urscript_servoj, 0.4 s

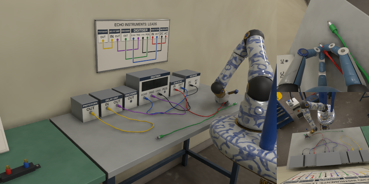R joints 57 51 31 127 50 -67 155, 410 -365 877, 20 -79 -58, -15 56 -81, 5, tips 0 -7 145, 13 3 145, -11 2 146. Torso joints 568. Base. Camera -330 1025 1435, 72 -61 -33, -64 -77 2
servoj([0.9992, 0.8882, 0.5370, 2.2203, 0.8744, -1.1612, 2.7122])
rq_move(246)
set_thumb([0.000, -0.007, 0.145])
set_index([0.013, 0.003, 0.145])
set_middle([-0.011, 0.002, 0.146])
set_torso([0.568])
set_base([0.000, 0.000, 0.0000])

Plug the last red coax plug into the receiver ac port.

servoj([1.0271, 0.6920, 0.5969, 2.2871, 0.9330, -1.0407, 2.6076])
rq_move(255)
set_thumb([0.000, 0.003, 0.139])
set_index([-0.006, -0.003, 0.134])
set_middle([0.009, -0.005, 0.134])
set_base([0.000, 0.000, 0.0005])
